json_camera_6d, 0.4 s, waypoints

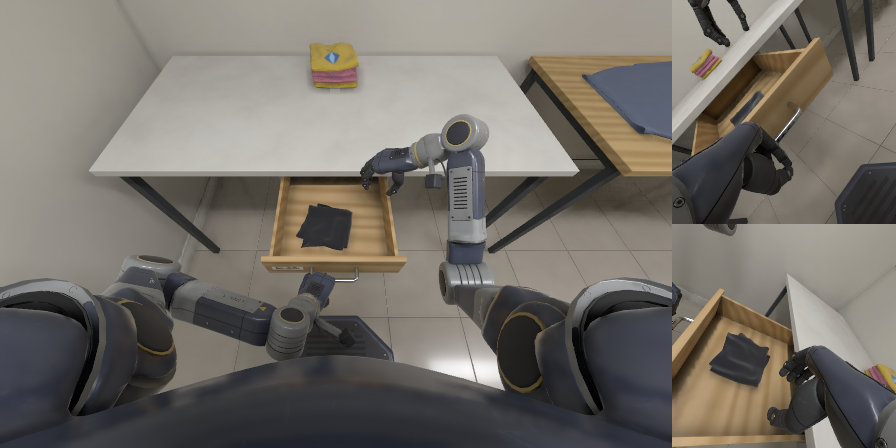R 116 -98 612, -8 47 88, -93 -34 9, 47, tips 15 16 125, 21 78 125, 4 78 125, -12 78 121, -28 80 110. L -29 199 618, 1 49 87, -34 82 -46, 0, tips 15 -41 123, 17 -53 125, 7 -44 68, -10 -42 60, -22 -41 54. Base. Head 0 60. Camera 1346, 0 -50 -87
{"right": {"position": [0.116, -0.098, 0.612], "rotation": [-0.345, 0.814, -0.467, -0.935, -0.342, 0.094], "gripper": 0.047, "thumb": [0.015, 0.016, 0.125], "index": [0.021, 0.078, 0.125], "middle": [0.004, 0.078, 0.125], "ring": [-0.012, 0.078, 0.121], "little": [-0.028, 0.080, 0.110]}, "left": {"position": [-0.029, 0.199, 0.618], "rotation": [0.942, 0.291, -0.170, -0.336, 0.823, -0.457], "gripper": 0.000, "thumb": [0.015, -0.041, 0.123], "index": [0.017, -0.053, 0.125], "middle": [0.007, -0.044, 0.068], "ring": [-0.010, -0.042, 0.060], "little": [-0.022, -0.041, 0.054]}, "base": [0.000, 0.000, 0.000], "head": [-0.002, 1.048]}

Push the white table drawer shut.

{"right": {"position": [0.117, -0.098, 0.612], "rotation": [-0.345, 0.814, -0.467, -0.935, -0.342, 0.095], "gripper": 0.047, "thumb": [0.015, 0.015, 0.124], "index": [0.021, 0.078, 0.125], "middle": [0.004, 0.078, 0.125], "ring": [-0.012, 0.078, 0.121], "little": [-0.028, 0.080, 0.110]}, "left": {"position": [-0.029, 0.188, 0.624], "rotation": [0.945, 0.283, -0.165, -0.327, 0.835, -0.442], "gripper": 0.000, "thumb": [0.015, -0.044, 0.122], "index": [0.018, -0.049, 0.124], "middle": [0.007, -0.044, 0.068], "ring": [-0.011, -0.042, 0.061], "little": [-0.021, -0.041, 0.054]}, "base": [0.000, 0.000, 0.000], "head": [0.000, 1.046]}
